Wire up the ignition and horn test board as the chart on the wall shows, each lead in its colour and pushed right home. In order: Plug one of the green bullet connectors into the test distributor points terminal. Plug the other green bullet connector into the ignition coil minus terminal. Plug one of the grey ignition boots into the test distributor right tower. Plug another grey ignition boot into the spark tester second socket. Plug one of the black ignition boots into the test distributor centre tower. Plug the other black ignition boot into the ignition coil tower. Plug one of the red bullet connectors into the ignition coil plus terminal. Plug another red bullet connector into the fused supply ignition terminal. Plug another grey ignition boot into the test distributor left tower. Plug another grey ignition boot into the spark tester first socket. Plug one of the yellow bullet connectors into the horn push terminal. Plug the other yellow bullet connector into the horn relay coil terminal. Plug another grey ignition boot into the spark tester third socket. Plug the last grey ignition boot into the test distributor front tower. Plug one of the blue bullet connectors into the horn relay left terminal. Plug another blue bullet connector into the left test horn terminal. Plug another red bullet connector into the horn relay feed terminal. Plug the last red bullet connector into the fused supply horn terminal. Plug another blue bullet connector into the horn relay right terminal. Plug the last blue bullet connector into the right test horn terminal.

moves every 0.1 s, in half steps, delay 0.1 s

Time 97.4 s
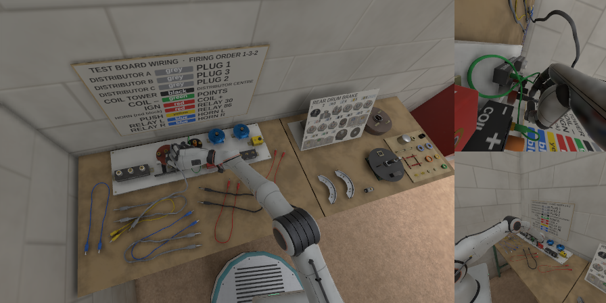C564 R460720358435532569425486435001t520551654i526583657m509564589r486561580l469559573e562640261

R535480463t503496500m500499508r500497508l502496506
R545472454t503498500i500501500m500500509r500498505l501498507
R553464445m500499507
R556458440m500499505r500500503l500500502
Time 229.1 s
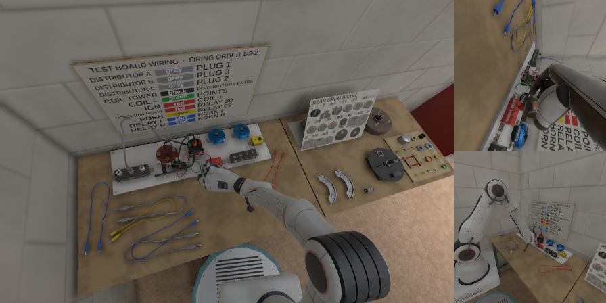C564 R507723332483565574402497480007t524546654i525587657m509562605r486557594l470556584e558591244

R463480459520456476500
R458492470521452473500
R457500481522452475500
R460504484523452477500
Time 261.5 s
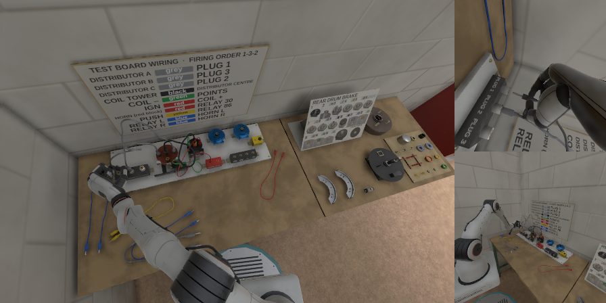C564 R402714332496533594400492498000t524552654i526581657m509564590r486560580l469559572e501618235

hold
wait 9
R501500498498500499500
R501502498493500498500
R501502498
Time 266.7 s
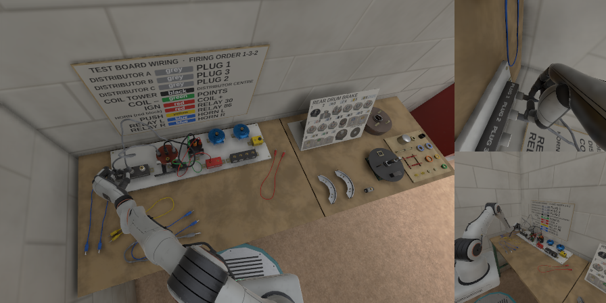C564 R401724331496537593400492499000t521551654i526581657m509564590r486560580l469559572e498624237

R505494495494500500500t500499500i500502500
R503490489485502498500t500499499i500502499
R502484479475500499500t500495500i499505499m500500502r500499501l500499501
R501480468465500500500t502495500i499506499m500499507r500500505l501498505
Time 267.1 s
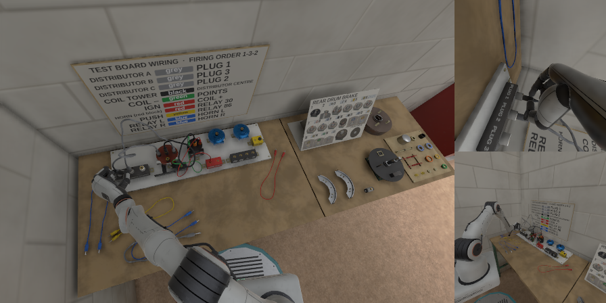C564 R402724330497544590400493500003t521550654i526584657m509564590r486560580l469559572e500622237

R504470455456500500500i499504500m500497510r500499505l501498504
R504462441454500499500t503498500m500498511r500498510l501498507
R504454426460500499500m500500508r500498507l500499505
R502452420471500500500m500500503r500499507l500500504
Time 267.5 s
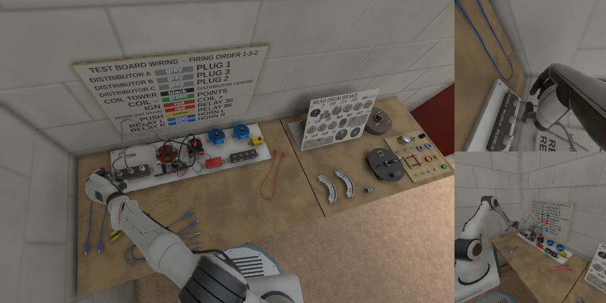C564 R402719318497569573400494502009t524545654i525589656m509561602r486558589l469556579e506611233

R501456431485500498500m500501502r500500503l501500502
R504466447497496497500m500500502r500500502l501500502
R508478454513484488500r500500501l501500502
R508484456527470478500
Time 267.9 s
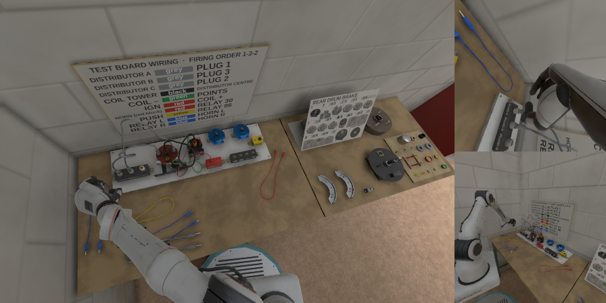C564 R402711305497574567400496499010t524544654i525589656m509561605r486557593l469556583e511602226

R506494463532464474500l501499502
R506504477534464474500
R506512484534462474500
R502512487533460476500
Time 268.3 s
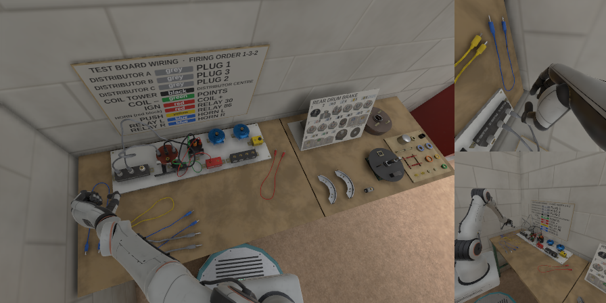C564 R403710298489556582405519474010t524544654i525589656m509561605r486557594l470555585e513599222

R502512487533460476500
R502512487533460476500
R504512486533460478500
R504512486533460478500
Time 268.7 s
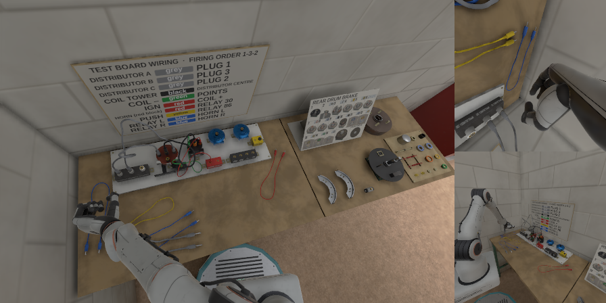C564 R402712296471537588422544455010t524544654i525589656m509561605r486557594l470555585e512599222

R507512488533460478500
R507510490532460480500
R510510491532460480500
R510508491532460480500
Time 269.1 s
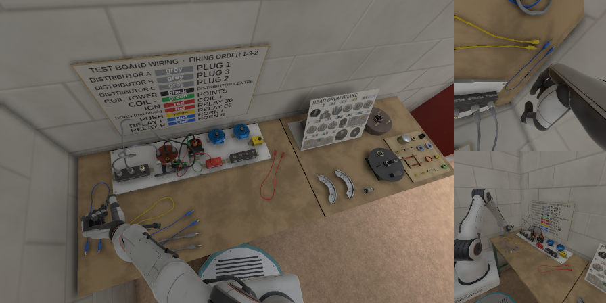C564 R402714293448521583446567449010t524544654i525589656m509561605r486557594l470555585e513599223

R509506489532458480500
R508504491532458480500
R508506491534458480500
R508506491534458482500
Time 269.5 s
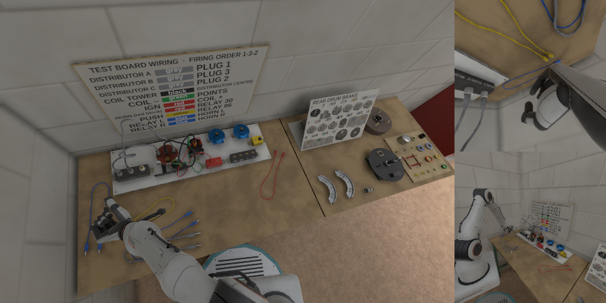C564 R402715290426511567473586456010t524544654i525589656m509561605r486557594l470555585e514599225

R509504493532458482500
R509504493532460480500
R507504494534458482500
R507504494534458482500
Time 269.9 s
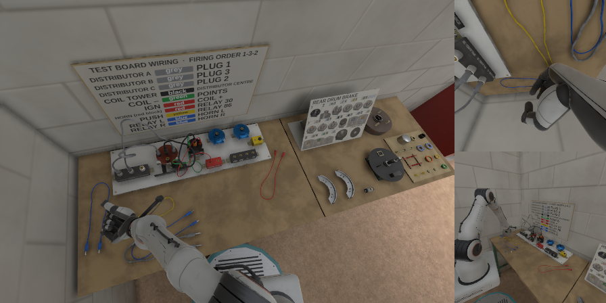C564 R402716287410508543497597475010t524544654i525589656m509561605r486557594l470555585e515599227

R507504494533458484500
R506502492533458484500
R506504492533458484500
R506504492534458486500
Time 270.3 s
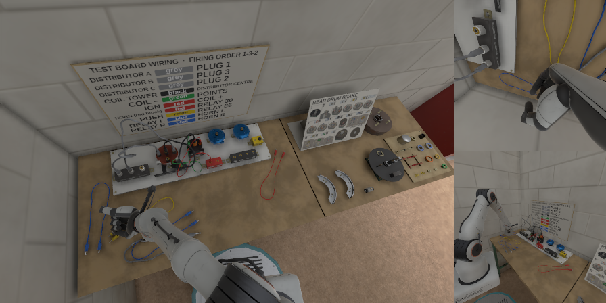C564 R403718284402513514513599503010t524544654i525589656m509561605r486557594l470555585e517599230

R507508494534456486500
R506508492534456486500
R506508492533456484500
R506512492533458484500
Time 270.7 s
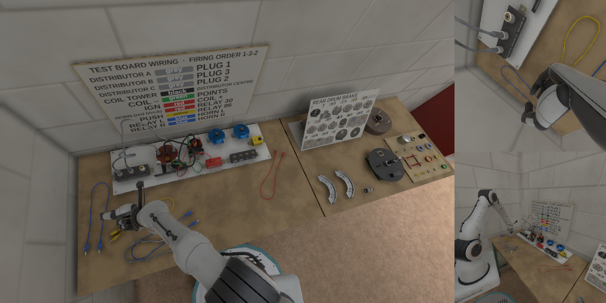C564 R404720281404523485517593533010t524544654i525589656m509561605r486557594l470555585e517600232

R506514492534458486500
R504514491534458486500
R503514489533458484500
R501512487533456484500
